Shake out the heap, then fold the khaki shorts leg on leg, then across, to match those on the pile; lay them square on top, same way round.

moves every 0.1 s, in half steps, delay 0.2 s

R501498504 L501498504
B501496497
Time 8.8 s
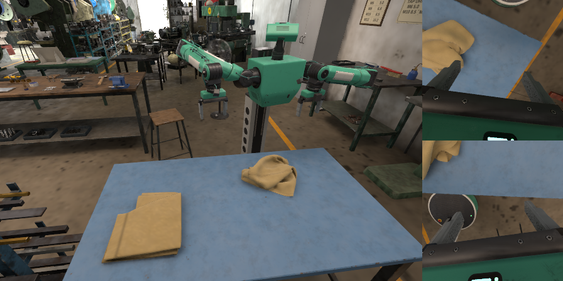C532 R498610488501600499405500468110e461547573 L622617505500600500595500533110e706580541

B504486491
B509473482
L493500497 B512460474
B515449467
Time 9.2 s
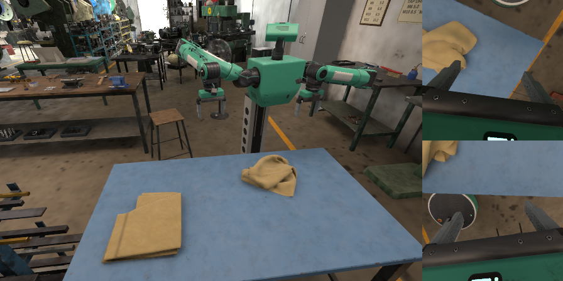C532 R491609488500600499405500470110e455547574 L615617502499600500595501530110e699580535

B517442462
B517441460
B516442461
B515446464
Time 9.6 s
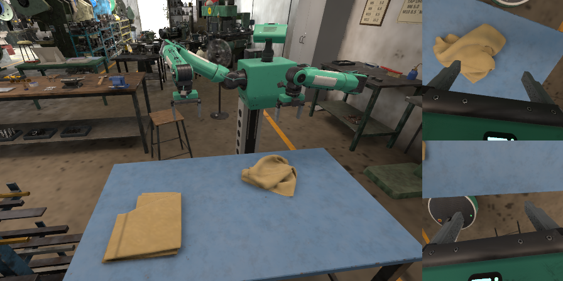C532 R456611486501600500402501480110e430547576 L581617486500600501598500520110e669580512

B514454470
B511466477
B506479486
hold
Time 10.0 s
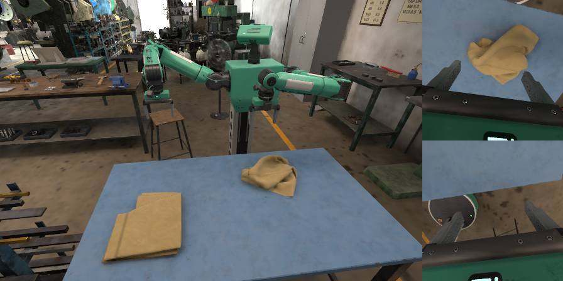C532 R427611488501600499401501489110e410546580 L552617477501600500599499511110e643580495

hold
hold
hold
hold
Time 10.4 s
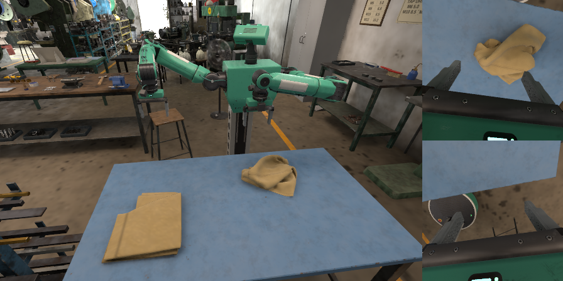C532 R426609489500600499401500490110e408546581 L550617478500600500599500510110e640580494

hold
hold
hold
hold
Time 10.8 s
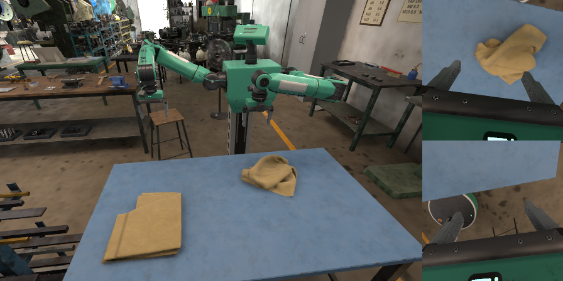C532 R424610489501600499401501490110e408547580 L549617477500600500599500510110e639580494

hold
L498502513496496499497e496488501
L496508523491492496492e496478503
L496514533484488493500e494474503
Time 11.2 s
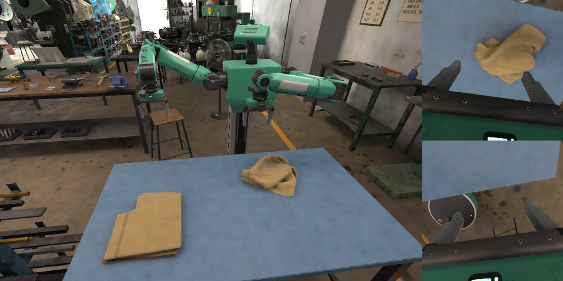C532 R425610488501600499401501490110e408547580 L549617478500600499599500511107e640579494

L495520540480484491494e484480501
L497526539478482490500
L498530535478482490495
L501532528478482490500
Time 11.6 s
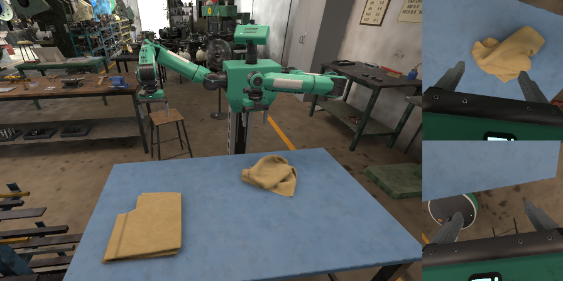C532 R425610489501600499401501490110e408547580 L548622485507599487597496522096e637575494

L503536528478482490495
L504540524478482490500e465478500
L504542520478482492494e462464505
L507544517478480492500e458472504
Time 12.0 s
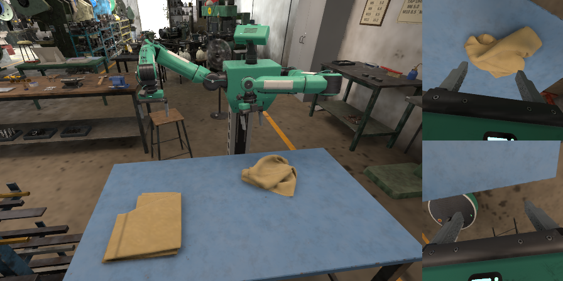C532 R425610489501600499401501490110e408547580 L548629490517595473593493536086e631572494

L509546515480482490495
L510548512480482490500
L510552510478482490495e447496500
L512552508478482490500e443496502
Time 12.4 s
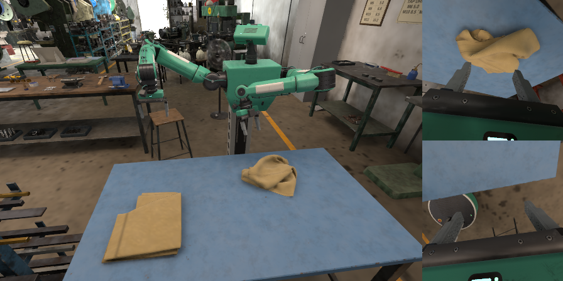C532 R425610489501600499401501490110e408547580 L550640493528588462587493549075e623568494

L513554506478482490494
L513556506478482492500
L515556503478482492495
L515560505480484491500
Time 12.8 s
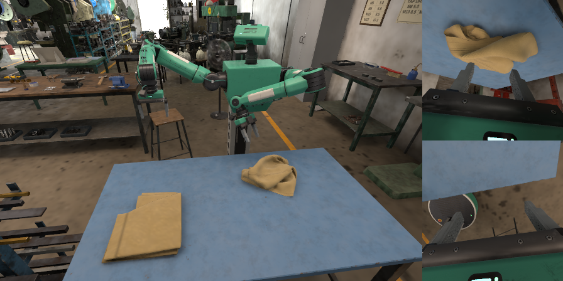C532 R425610489501600499401501490110e408547580 L552651493540579453579497561064e612570494

L515562503484486493495
L517570495491492496500
L520574486
L517564485
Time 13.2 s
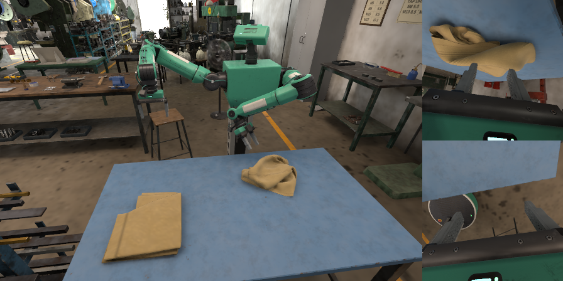C532 R425610489501600499401501490110e408547580 L555665493549571449573500569054e603578494

L514546487500500500500
L507522495
L504508499500500500497
L500498502500500500497
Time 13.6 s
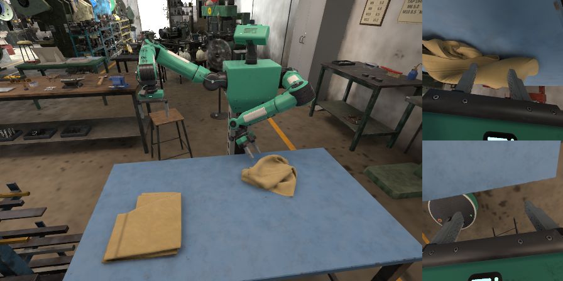C532 R425610489501600499401501490110e408547580 L557675490549571449573500569054e603584493

hold
hold
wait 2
L503498504
hold
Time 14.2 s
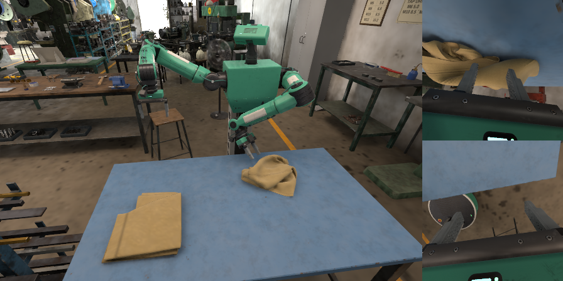C532 R425610489501600499401501490110e408547580 L557675490549571449573499569051e603584493

L503496504
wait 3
L506504499
L511510494
L518518487
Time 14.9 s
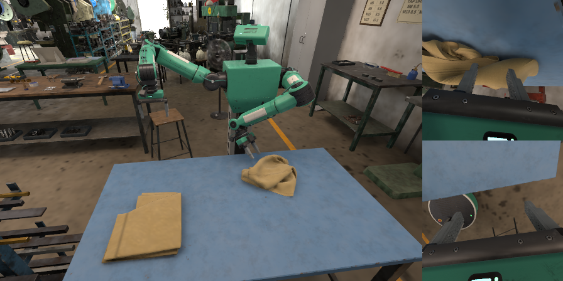C532 R425610489501600499401501490110e408547580 L557675490549571449573499569051e604584493

L523520480
L526520477
L528516476
L530512476
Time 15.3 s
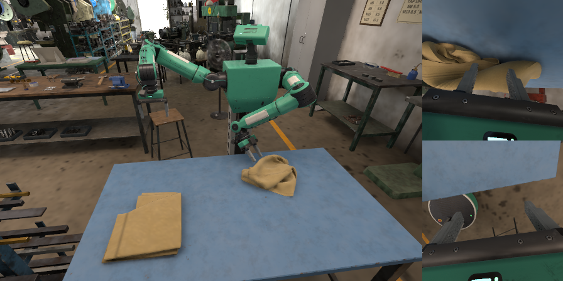C532 R425610489501600499401501490110e408547580 L561679487549571449573499569051e607586492

L528510474
L528512474498500500497
L526516475
L519514482
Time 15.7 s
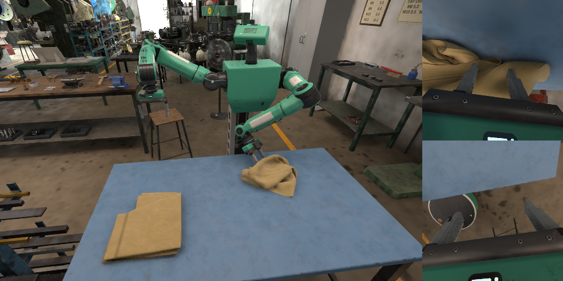C532 R425610489501600499401501490110e408547580 L567682481549571449573499569051e612586491

L514512489
L509508494
hold
L504502501500500502503
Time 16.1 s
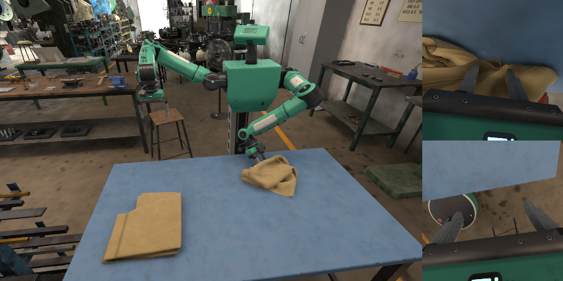C532 R425610489501600499401501490110e408547580 L570685478549570448572500569048e614587491

L502502502500500502493
hold
hold
hold
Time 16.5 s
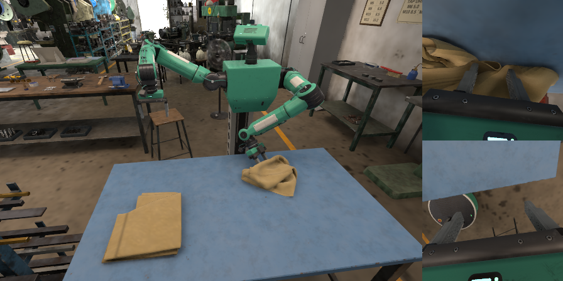C532 R425610489501600499401501490110e408547580 L570685477549571449572500569042e614587491

L502502502500502500492
hold
hold
L502500502500500500492
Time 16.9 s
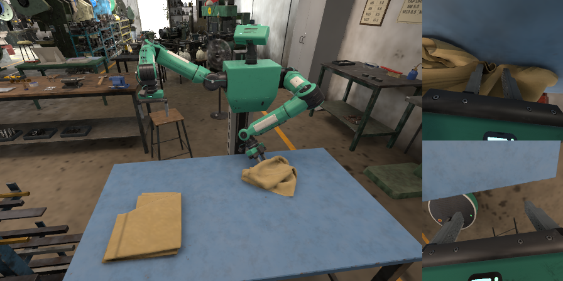C532 R425610489501600499401501490110e408547580 L570685477549570448573500569034e614587491

hold
hold
L500500502500500502490
L500500502500500502490
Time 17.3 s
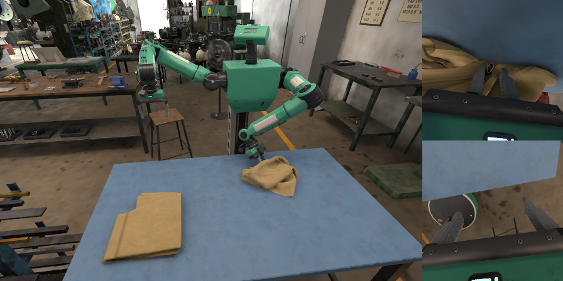C532 R425610489501600499401501490110e408547580 L570685477549570448573499568026e614587491

hold
L502500502500500500493
hold
hold
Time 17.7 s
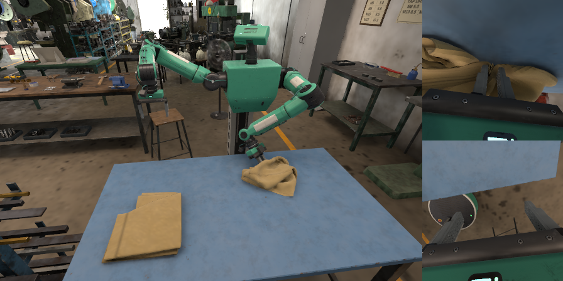C532 R425610489501600499401501490110e408547580 L570685477549571449573500569017e614587491

hold
L500500502498500500494
L500500502498500500494
L500502502500500502500
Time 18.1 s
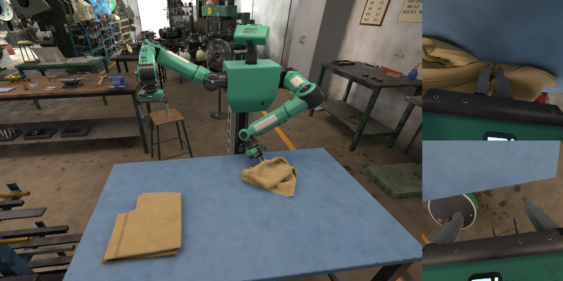C532 R425610489501600499401501490110e408547580 L570685477549570449573499569008e614587491

hold
hold
hold
R509500502495498497500 L499484504
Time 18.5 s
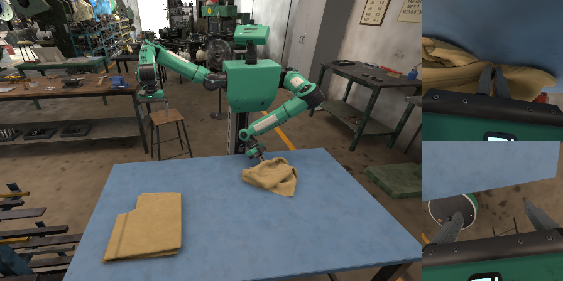C532 R425610489501600499401501490110e408547580 L570685477549571449573500569008e614587491

R516502501491494496496 L495464507
R527506501486490492500 L493438507
R533508502484486489500 L494420509
R535508502481486487500 L496412509
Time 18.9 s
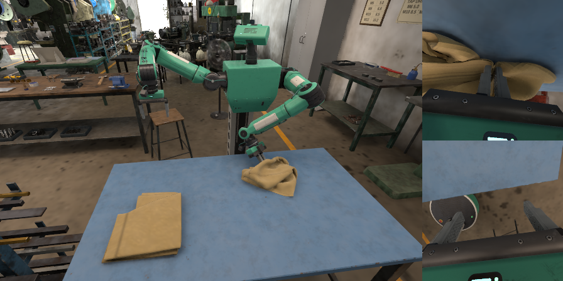C532 R427611488503600495401502487106e407549583 L570680478549571449573500569007e615582492

R537508501479486486495 L497408507
R537508501479486486500 L500410502500504500500
R537508501481486487500 L504412499500510500500
R537508501481486487500 L509412496502514500500
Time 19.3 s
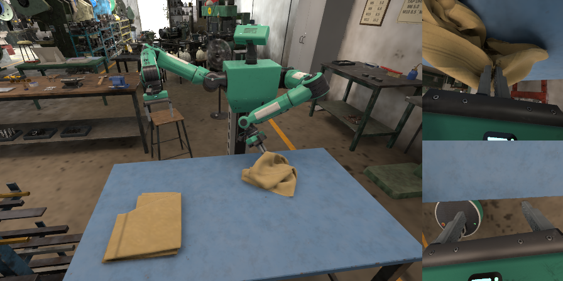C532 R434613488514597482403509476101e405555589 L568662479548571448573500568007e619570494

R537508501481486487495 L513412494502516502500
R537506501479486488500 L517412491502516502500
R537506501479486488500 L520412488500516500500
R537508503481486487500 L522416486500516500500
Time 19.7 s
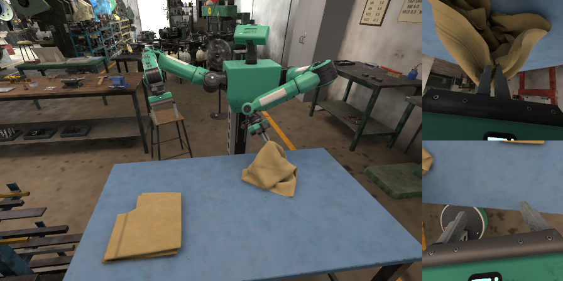C532 R441615488525593471407514465096e404559594 L570644478542572445580500560007e629557498

R535508504481486487495 L524416485502518502500
R535506502481486487500 L526416485502516502500
R537506503479486486500 L528414485500516502500
R537506503481486487500 L526418485500516500500
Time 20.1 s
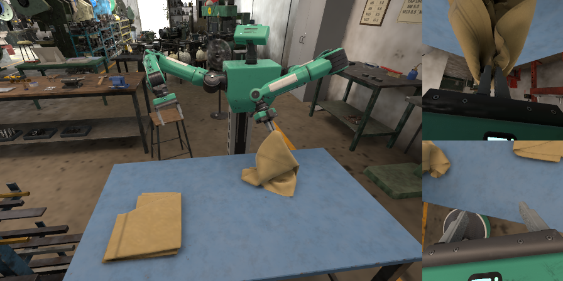C532 R448617488536585462413516453091e403564598 L574627474534573441587500550007e642546506

R535506504481486487495 L522414486502516500500
R535506504481486487500 L520412488502518500500
R535506504479486486500 L519414490500518502500
R538506505479484488500 L517412493500516502500e544474541
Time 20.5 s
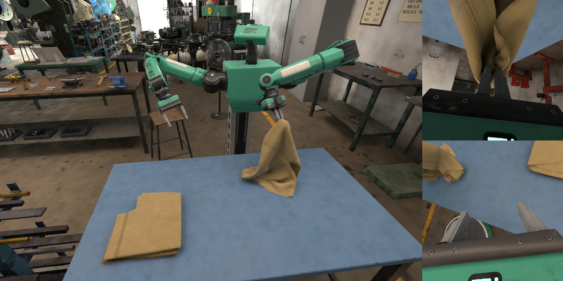C532 R455619488548575455420517443086e402568602 L579610471527574439592499540007e654540514

R538506505481486487495 L517412493500516500500e538474538
R535506504481486487500 L515412491500516500500e535480536
R535506504481486487500 L515410491500518500500e535486534
R536504506481486487500 L515414493500518500500e530488531
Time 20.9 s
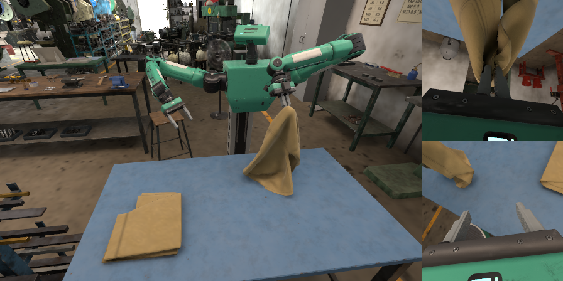C532 R462621488559564451428515433081e401574603 L582592469519575436596500528007e664535522

R536504506479486488495 L515410493500518500500
R536504506479486488500 L515412495500516500500
R536504506481486487500 L515410495500516500500
R536504506481486487500 L513412495500518500500
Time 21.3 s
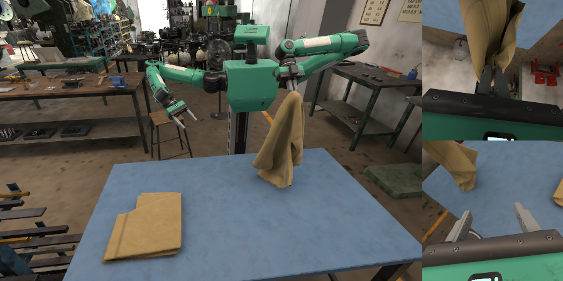C532 R469622489569551449436511424076e400581603 L585574466510576435599500515007e670533528

R536506508481486485495 L513410494500518500500
R536504508479486486500e494548489 L511412496500518500500e506488519
R534504506481486487500e494552487 L511414496500516500500
R525502505484488491500e495546487 L510428498500514502500e498494509
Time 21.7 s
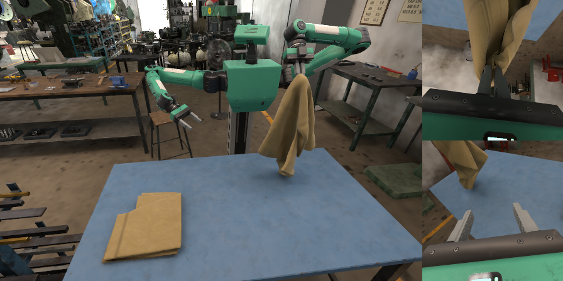C532 R477624489579536451445506417071e399590602 L587556465502576435600499503007e672531532

R519502505489492494500e498534490 L508448499500510502500e501494504
R513500504493496497500 L506472501
R507498505498498498500
hold
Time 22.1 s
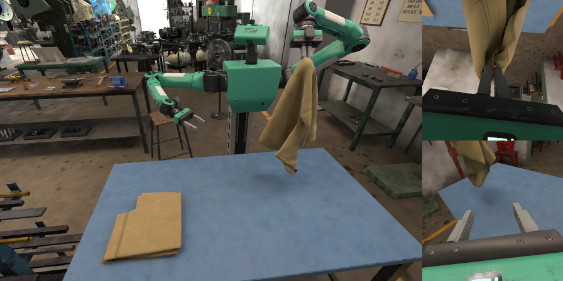C532 R481625490584526453452500412071e399597600 L588543464496577436600500494007e672530534

R500498502
hold
hold
R503498504
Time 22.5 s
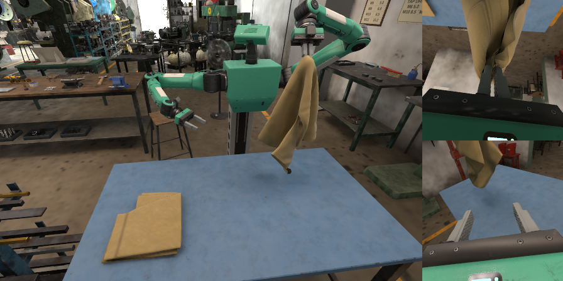C532 R482625490585526454452500412071e399597600 L589543464496577436600500494007e672530534

R503496506
hold
hold
hold
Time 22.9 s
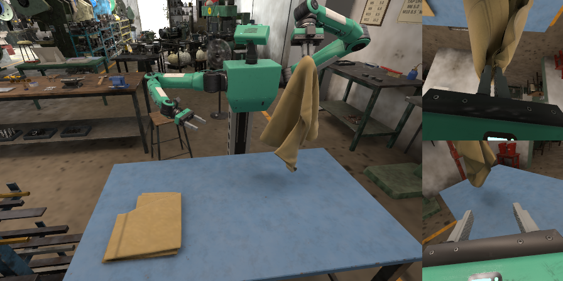C532 R482624490585526454452500412071e399597600 L589543464496577436600500494007e672530534

hold
hold
hold
hold
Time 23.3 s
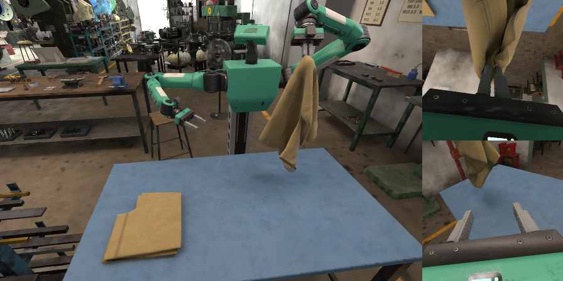C532 R482624490585526454452500412071e399597600 L589543464496577436600500494007e672530534

hold
hold
hold
hold
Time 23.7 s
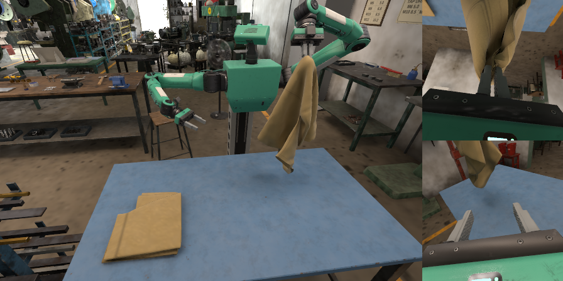C532 R482624490585526454452500412071e399597600 L589543464496577436600500494007e672530534

hold
hold
hold
hold
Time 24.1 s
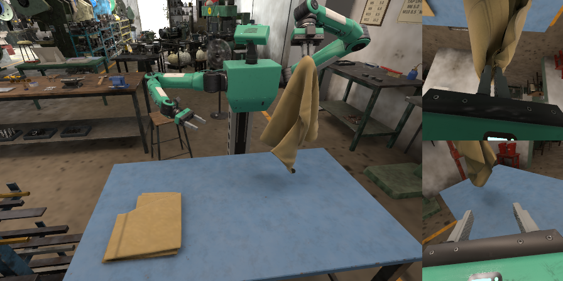C532 R482624490585526454452500412071e399597600 L589543464496577436600500494007e672530534

hold
hold
hold
hold
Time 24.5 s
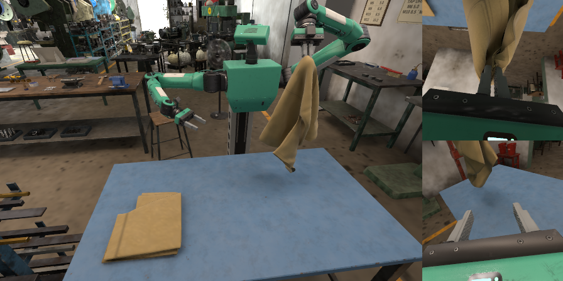C532 R482624490585526454452500412071e399597600 L589543464496577436600500494007e672530534

hold
hold
hold
hold
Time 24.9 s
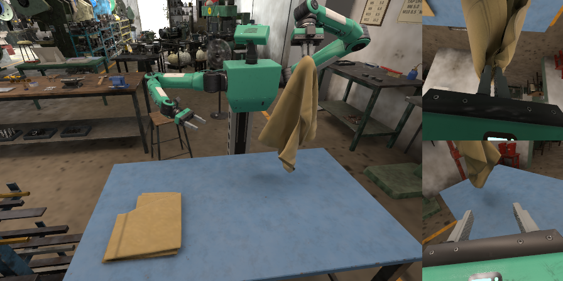C532 R482624490585526454452500412071e399597600 L589543464496577436600500494007e672530534

hold
hold
hold
hold
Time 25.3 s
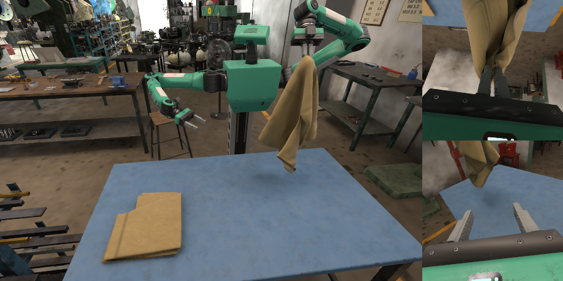C532 R482624490585526454452500412071e399597600 L589543464496577436600500494007e672530534

hold
hold
hold
hold
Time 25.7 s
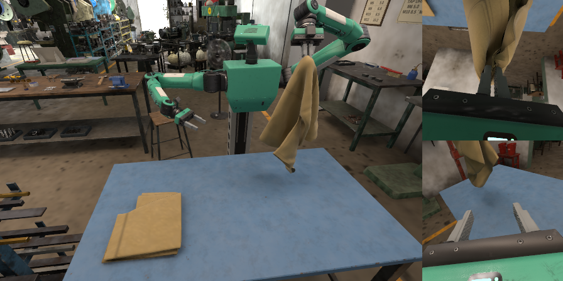C532 R482624490585526454452500412071e399597600 L589543464496577436600500494007e672530534

hold
hold
hold
hold
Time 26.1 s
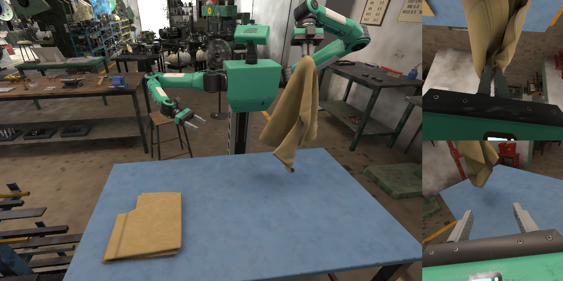C532 R482624490585526454452500412071e399597600 L589543464496577436600500494007e672530534

hold
hold
hold
hold
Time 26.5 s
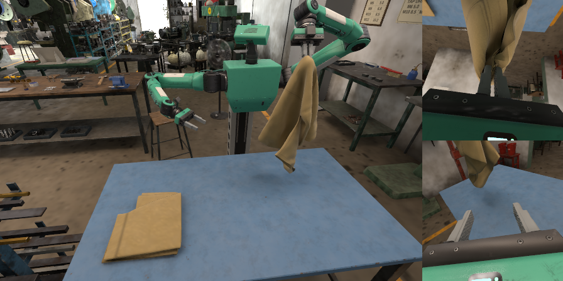C532 R482624490585526454452500412071e399597600 L589543464496577436600500494007e672530534

hold
hold
hold
hold
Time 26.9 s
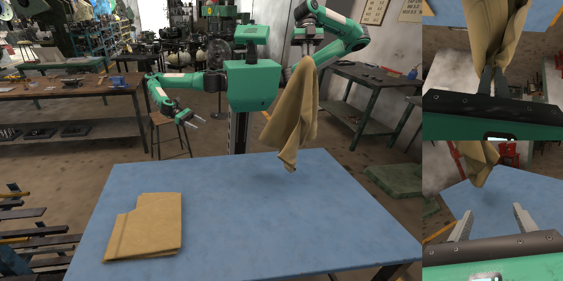C532 R482624490585526454452500412071e399597600 L589543464496577436600500494007e672530534

hold
hold
hold
hold
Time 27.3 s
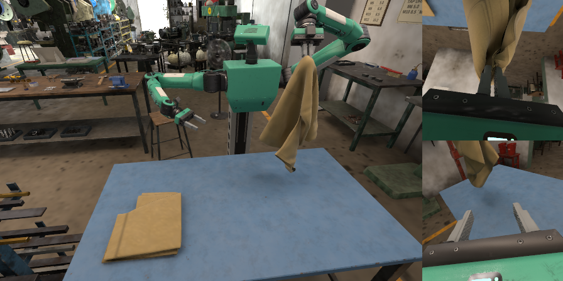C532 R482624490585526454452500412071e399597600 L589543464496577436600500494007e672530534

hold
hold
hold
hold
